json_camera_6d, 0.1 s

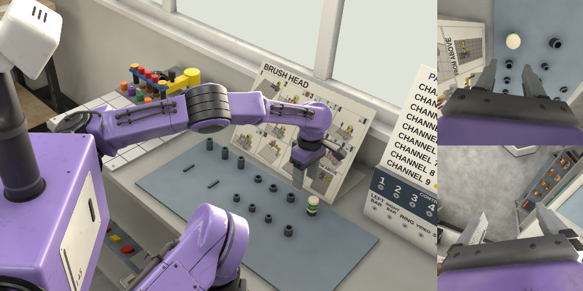R -6 283 726, 0 79 61, 3 -61 79, 94. L 239 94 1335, 0 79 61, -73 42 -54, 49. Base. Camera 1001, 0 -79 -61
{"right": {"position": [-0.006, 0.283, 0.726], "rotation": [-0.999, -0.021, 0.025, 0.032, -0.610, 0.791], "gripper": 0.094}, "left": {"position": [0.239, 0.094, 1.335], "rotation": [0.678, 0.448, -0.582, -0.735, 0.416, -0.536], "gripper": 0.049}, "base": [0.000, 0.000, 0.000]}

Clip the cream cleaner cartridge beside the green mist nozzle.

{"right": {"position": [-0.006, 0.283, 0.726], "rotation": [-0.999, -0.021, 0.024, 0.032, -0.611, 0.791], "gripper": 0.094}, "left": {"position": [0.251, 0.115, 1.337], "rotation": [0.678, 0.448, -0.583, -0.735, 0.416, -0.535], "gripper": 0.049}, "base": [0.000, 0.000, 0.000]}
